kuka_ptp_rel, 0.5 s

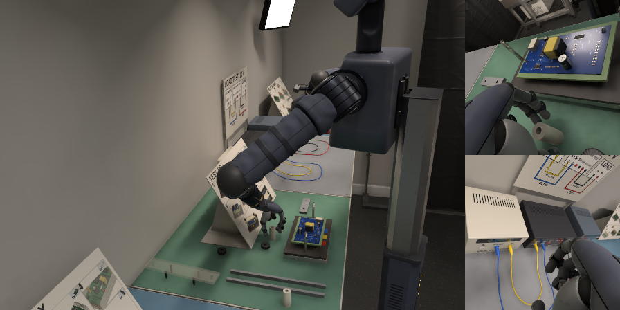R joints 16 83 -28 138 39 -81 84, 410 -360 312, 1 0 -100, 88 -48 1, 24, tips 16 20 106, 16 74 107, 6 43 74, -10 40 66, -21 39 59. L joints 47 40 -95 95 92 -47 -79, 317 96 37, 0 0 -100, 51 86 0, 38, tips 15 -20 125, 23 -73 126, 6 -73 125, -10 -40 66, -21 -39 60. Torso joints 930. Base. Camera -250 1221 822, 50 -78 -36, -85 -53 -5

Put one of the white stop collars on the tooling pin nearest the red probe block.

R: GRIP(23.9)
L: GRIP(16.4)
L: SET_thumb({thumb_x 0.0, thumb_y -11.1, thumb_z 0.0})
L: SET_index({index_x 0.0, index_y 11.8, index_z 0.0})
L: SET_middle({middle_x 0.0, middle_y 10.0, middle_z 0.0})
